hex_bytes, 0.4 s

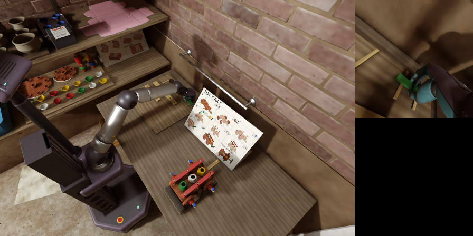R 74 1032 914, 0 100 0, 81 0 59, 14, tips 16 32 124, 23 62 125, 6 60 126, -10 41 61, -21 40 55. Base. Camera 1865, 0 81 59, 100 1 0

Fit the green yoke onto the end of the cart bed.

7F880572A800800800FFF8008008008008008008008008008018077DD7F68027E4800800800
